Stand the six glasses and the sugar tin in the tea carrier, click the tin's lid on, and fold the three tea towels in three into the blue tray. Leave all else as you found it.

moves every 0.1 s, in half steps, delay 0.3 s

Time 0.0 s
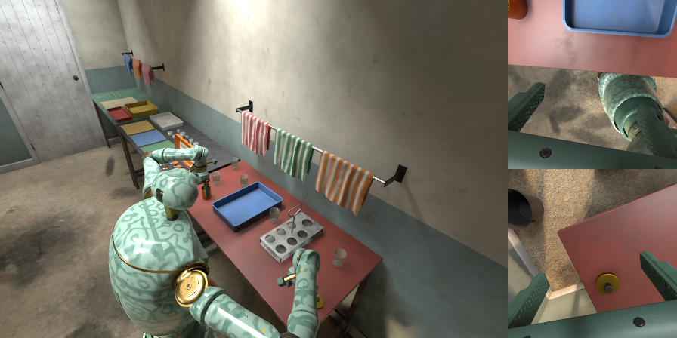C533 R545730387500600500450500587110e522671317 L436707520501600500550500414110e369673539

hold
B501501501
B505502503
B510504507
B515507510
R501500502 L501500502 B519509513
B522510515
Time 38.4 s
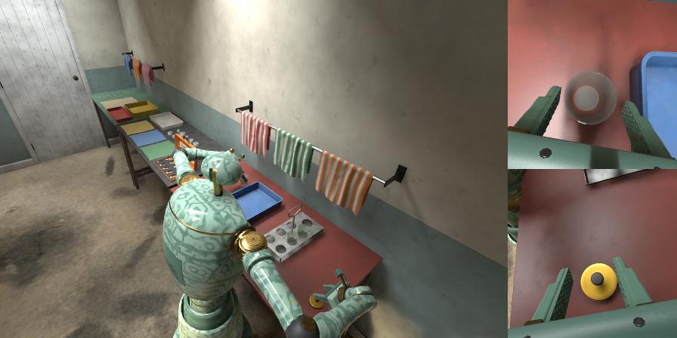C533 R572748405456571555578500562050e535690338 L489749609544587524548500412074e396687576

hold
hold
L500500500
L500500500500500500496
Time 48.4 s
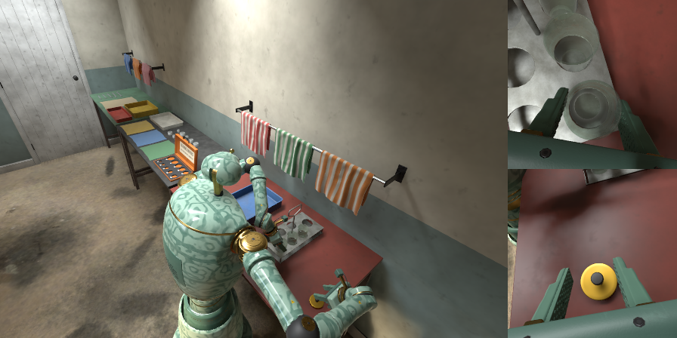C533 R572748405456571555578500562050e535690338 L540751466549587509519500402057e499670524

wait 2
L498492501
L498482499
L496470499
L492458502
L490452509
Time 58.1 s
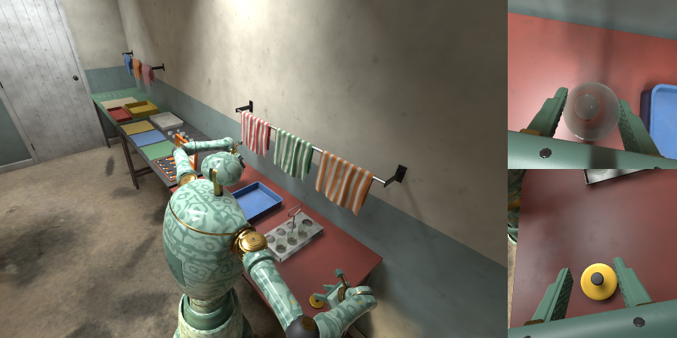C533 R572748405456571555578500562050e535690338 L485731620543586527552500415058e396682576

L546488407498538501500e521486506
L549492411498538501500e527486507
L554498413498538499500e538484510
L556502415498538499500e545482512
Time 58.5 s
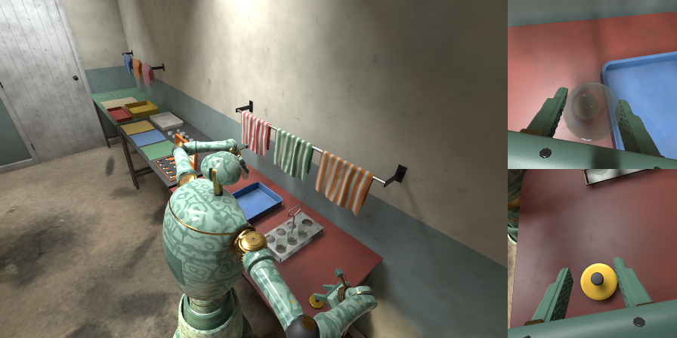C533 R572748405456571555578500562050e535690338 L494727600548587514527501404058e396680576

L556504415500538500500
L555504417500538500500
L555504417499538498500
L555504417498538499500
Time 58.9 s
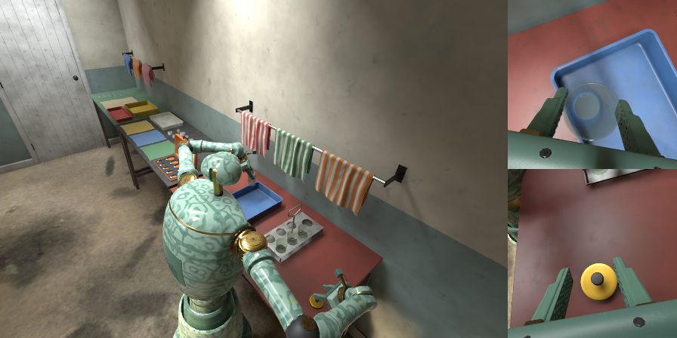C533 R572748405456571555578500562050e535690338 L505727582550587500500500400058e404677578

L555504417498538501500
L555504419500536500500e573486501
L555504419499536498500e579490498
L553504418499536498500e582498495
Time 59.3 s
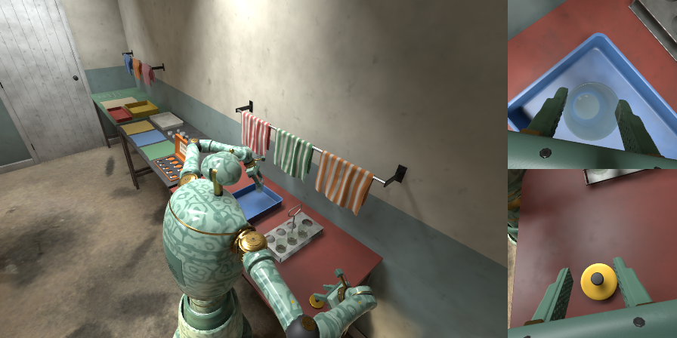C533 R572748405456571555578500562050e535690338 L517728564548587486472500404058e417674580

L553506418500536500500e581500491
L554502420500538500500
L552504420499536498500
L552510422499532498500
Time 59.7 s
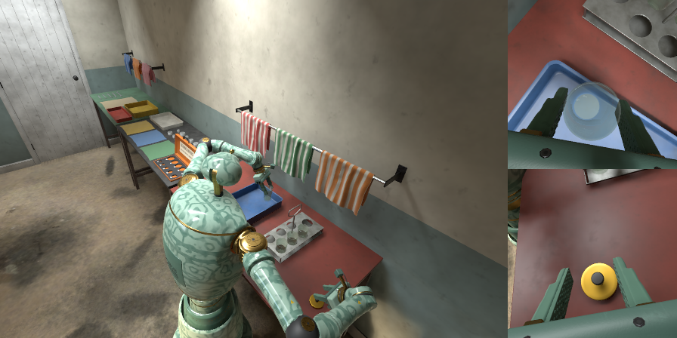C533 R572748405456571555578500562050e535690338 L529730547542587474448500415058e434673580

L552510428500524500500
L547510432500516500500
L544512437499508498500e561504472
L543514441499504498500e559500468
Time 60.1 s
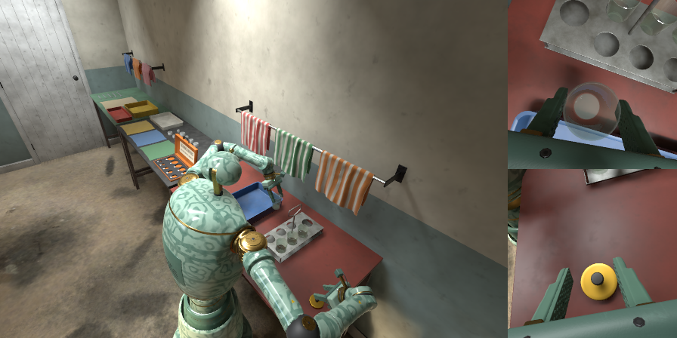C533 R572748405456571555578500562050e536690338 L540731530534587464428500431058e451674576

L544514445
L542516446
L536514452
L530512460
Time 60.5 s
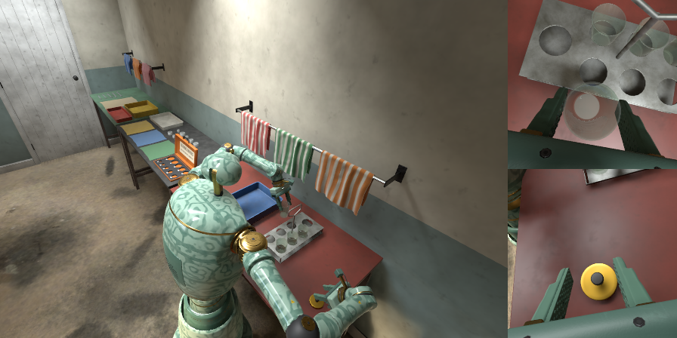C533 R572748405456571555578500562050e535690338 L550734516532587462424500436058e466675569

L523508470
L513504481
L506500492
hold
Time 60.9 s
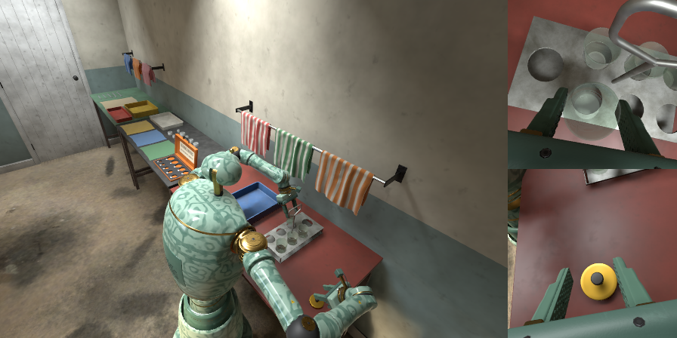C533 R572748405456571555578500562050e535690338 L557738506532587462424500435058e476677562

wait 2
L498500501
L500502500
L499504498
L501506498
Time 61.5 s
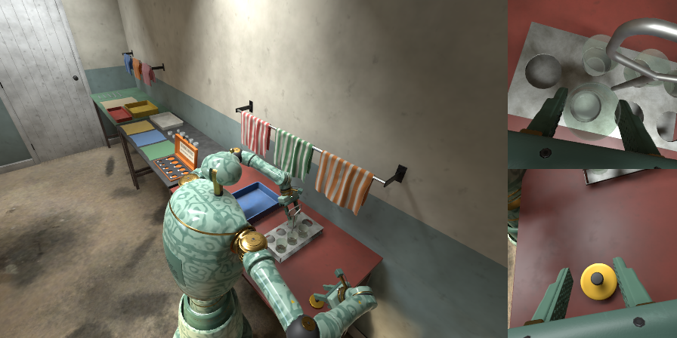C533 R572748405456571555578500562050e535690338 L559738505532587462424500435058e478678560

L501508498
L502510499
L500510500
L499510498
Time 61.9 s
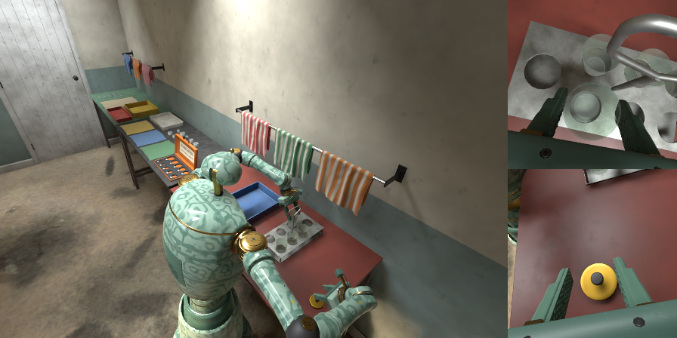C533 R572748405456571555578500562050e535690338 L559739505532587462424500435058e479678560

L499508498
L498508501
L498510501
L498510501
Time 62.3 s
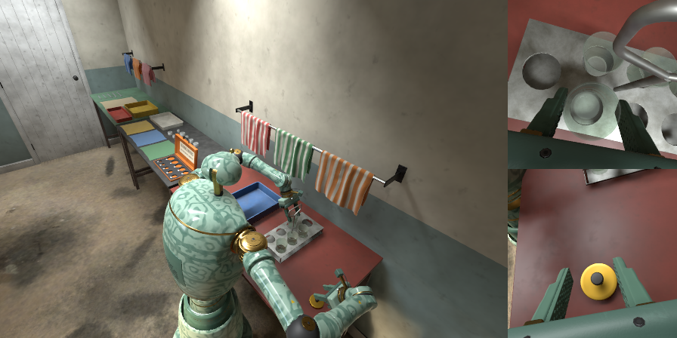C533 R572748405456571555578500562050e535690338 L559742504532587462424500435058e479680560

L500510500
L500508500
L498508499e503496497
L498510499e503496497
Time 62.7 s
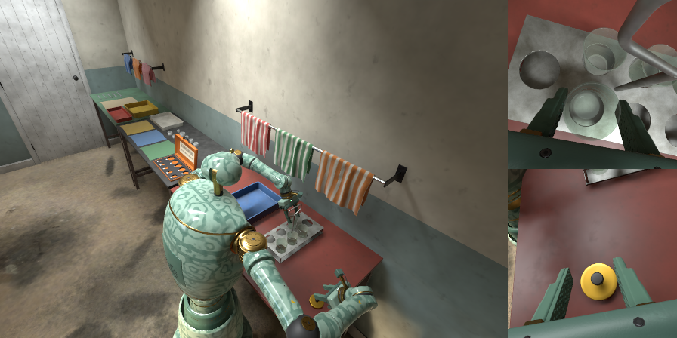C533 R572748405456571555578500562050e535690338 L559744504532587462424500435058e479681560

L498510499e502504499
L500510500
L500508500
L500508500
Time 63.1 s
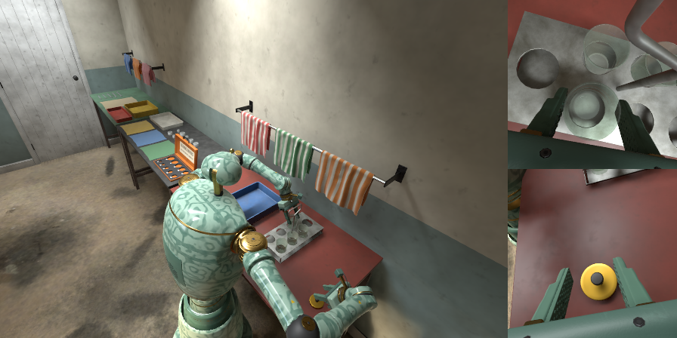C533 R572748405456571555578500562050e535690338 L559746504532587462424500435058e480681560

L498510501
L498510499
L499510498
L500498500
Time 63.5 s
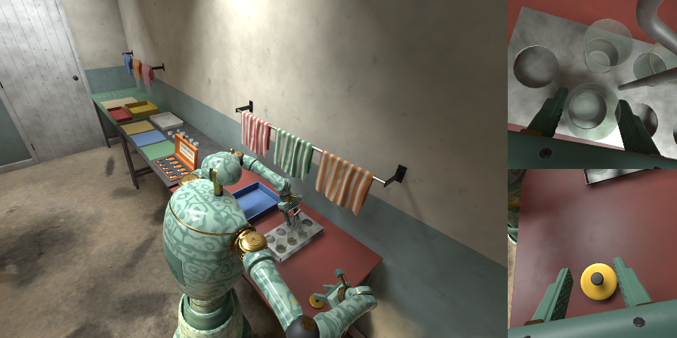C533 R572748405456571555578500562050e535690338 L559749505532587462424500435058e480683560

hold
hold
hold
hold
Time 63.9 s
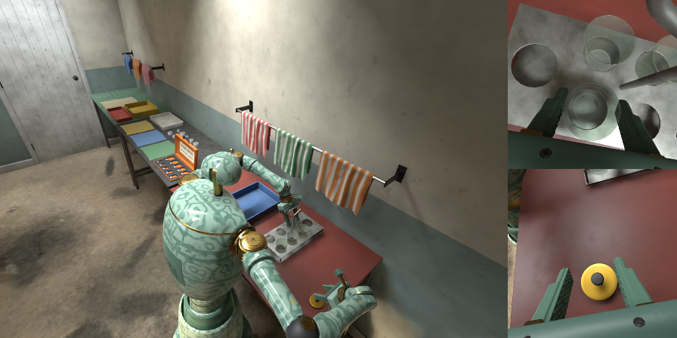C533 R572748405456571555578500562050e535690338 L559750505532587462424500435058e480684560

hold
L498498499500500500512
L499498498
hold
L500500500
hold
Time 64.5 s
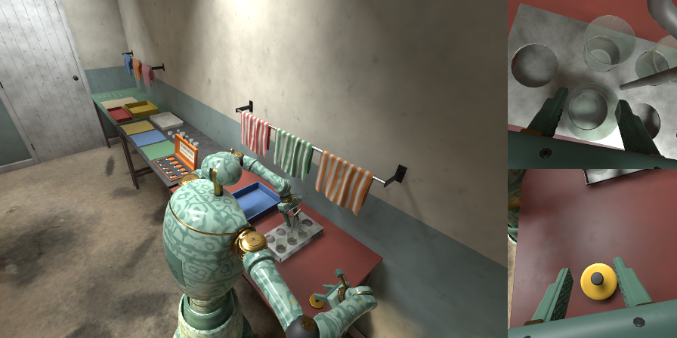C533 R572748405456571555578500562050e535690338 L559750505532587462424500435060e480684560

hold
L498498501
L496492501
L497484503
L493470506
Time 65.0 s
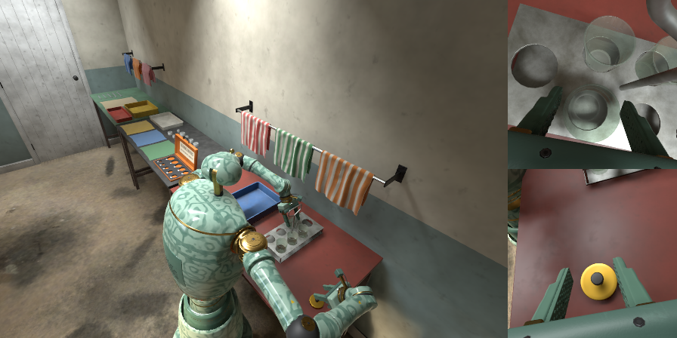C533 R572748405456571555578500562050e535690338 L559750504532587462424500435070e480684560

L491460511500500500504
L481454520500496500500
L474454531500494500506
L459460543500490500500
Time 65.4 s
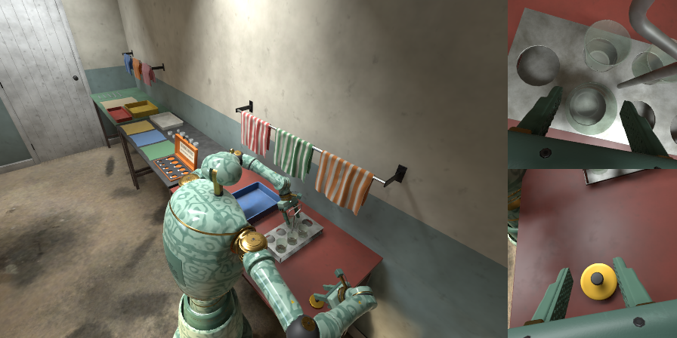C533 R572748405456571555578500562050e535690338 L558745505532587462424500435070e479682560

L447470555500484500500e435470540
L436480567500480500500e423470542
L428488573498478501500e410480543
L424490574498478501500e407484538
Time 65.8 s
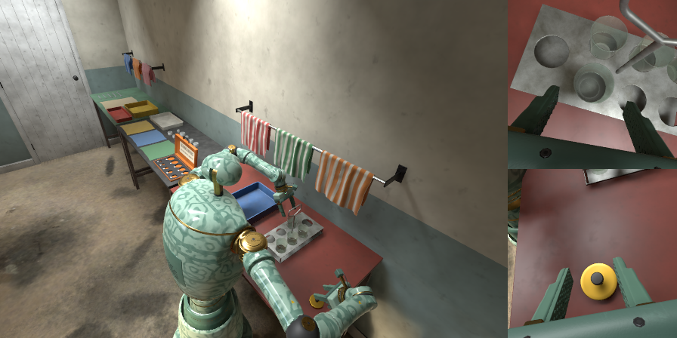C533 R572748405456571555578500562050e535690338 L551737513535587464428501430078e471676566

L421494573501478502503e403488533
L419494572501478502500
L416496570501478502500
L416498568501478502500
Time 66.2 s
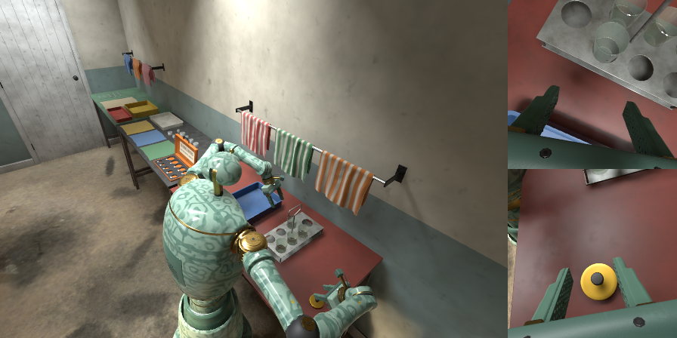C533 R572748405456571555578500562050e535690338 L537734529541586470440500420078e453671575

L415498567501478502500
L415498567500478500500
L416498568498478501500
L416498568499480502500
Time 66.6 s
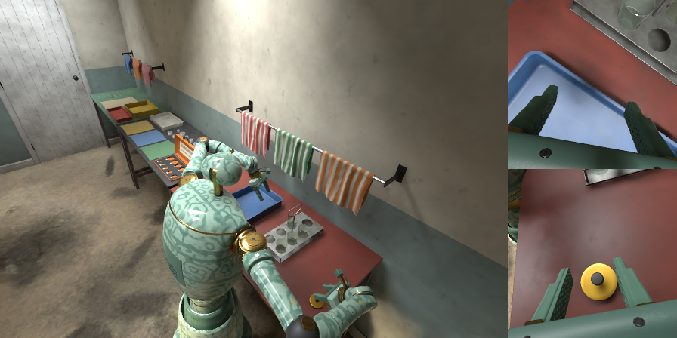C533 R572748405456571556578500562050e535690338 L519733544545586477454500411081e430672580

L416498568501480502500
L416500568501478502500
L414498569501478502500
L414498569501478502500
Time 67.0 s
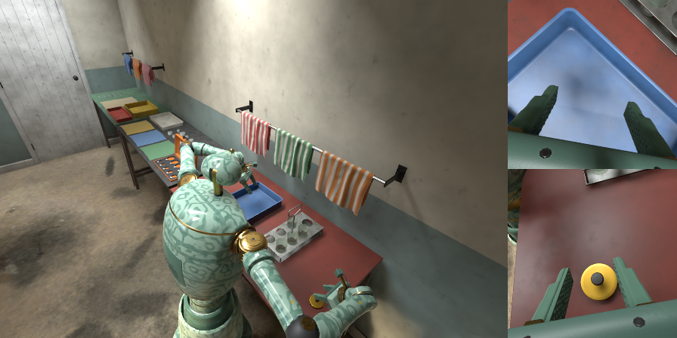C533 R572748405456571556578500562050e535690338 L502732558548586484468500405081e407677578

L416498568501478502500
L416500570501478502500
L416500570501478502500e442544452
L416500568501478502500e452546456
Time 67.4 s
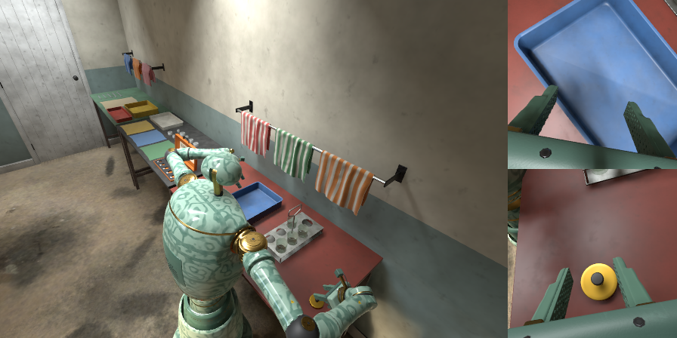C533 R572748405456571556578500562050e535690338 L484732573550586492484500401081e386686571

L416500568501480502500
L417506566501482502500
L419510564501482502500
L421516559501484502500e476526467
